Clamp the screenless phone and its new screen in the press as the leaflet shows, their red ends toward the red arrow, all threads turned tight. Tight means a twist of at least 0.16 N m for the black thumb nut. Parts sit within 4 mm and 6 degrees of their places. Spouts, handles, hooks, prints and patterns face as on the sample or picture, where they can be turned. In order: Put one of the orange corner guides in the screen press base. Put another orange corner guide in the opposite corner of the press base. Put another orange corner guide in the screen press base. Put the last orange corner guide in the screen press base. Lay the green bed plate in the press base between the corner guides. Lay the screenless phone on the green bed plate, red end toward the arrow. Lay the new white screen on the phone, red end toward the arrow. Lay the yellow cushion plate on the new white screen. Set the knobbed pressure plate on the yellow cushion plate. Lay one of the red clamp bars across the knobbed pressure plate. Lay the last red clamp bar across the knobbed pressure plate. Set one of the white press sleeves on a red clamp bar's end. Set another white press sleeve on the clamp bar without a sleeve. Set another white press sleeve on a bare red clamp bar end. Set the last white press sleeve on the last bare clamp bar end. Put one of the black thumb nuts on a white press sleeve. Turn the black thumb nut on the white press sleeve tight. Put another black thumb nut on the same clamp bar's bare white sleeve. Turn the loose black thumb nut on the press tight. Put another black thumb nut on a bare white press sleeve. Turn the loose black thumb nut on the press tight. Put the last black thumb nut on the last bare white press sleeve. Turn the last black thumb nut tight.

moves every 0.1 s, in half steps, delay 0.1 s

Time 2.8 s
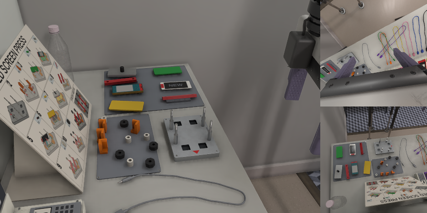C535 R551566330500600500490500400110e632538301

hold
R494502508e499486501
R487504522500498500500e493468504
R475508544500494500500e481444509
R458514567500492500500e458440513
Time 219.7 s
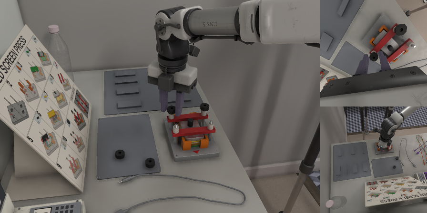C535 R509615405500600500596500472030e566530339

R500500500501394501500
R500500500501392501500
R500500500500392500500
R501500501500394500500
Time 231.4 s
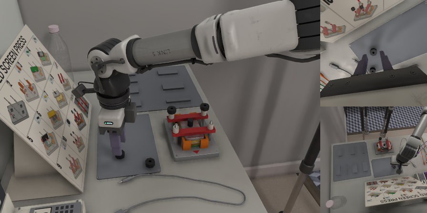C535 R477625381500600500511500599036e555535347

R500502500500500500500
hold
R500500500
hold
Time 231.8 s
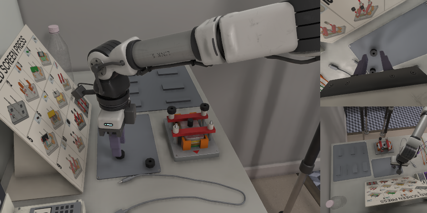C535 R477625381500600500510500599036e555535347

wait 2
R500508500
R501516501500502500500
R501524501
R500526500
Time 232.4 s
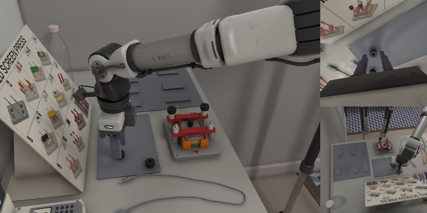C535 R477628381500600500511500599036e555537347

R500522500
R500516500
hold
hold
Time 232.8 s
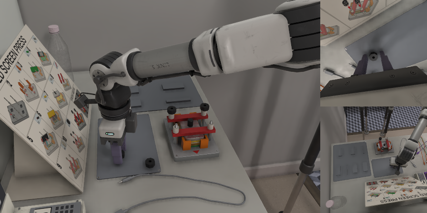C535 R477632381500600500511500599036e554539347

R500500500500500500479
hold
hold
hold
hold
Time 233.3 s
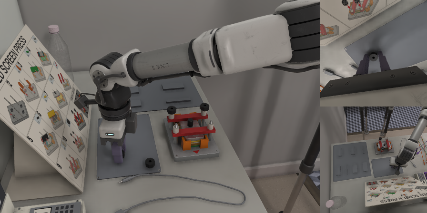C535 R477632381500600500511500599021e554539347

hold
hold
R500500500500500500492
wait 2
R500484500
R503464500500498500500
R515436502500486500500
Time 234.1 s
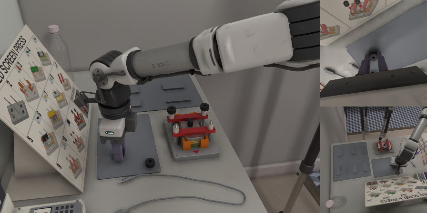C535 R478627381500600500510500600021e555537347

R534420508500468500500
R562426512500442500500
R583444518500422500500
R595462520500410497500
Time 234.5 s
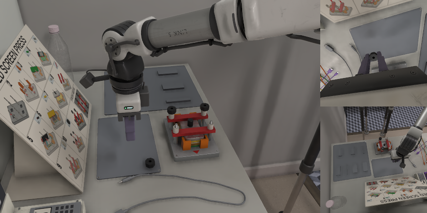C535 R489613384499600500472500596021e564523342

R599474522500406497500e559450480
R599482522501404499500e563480471
R598486520501404499500e566508463
R598486520501406499500e563506468
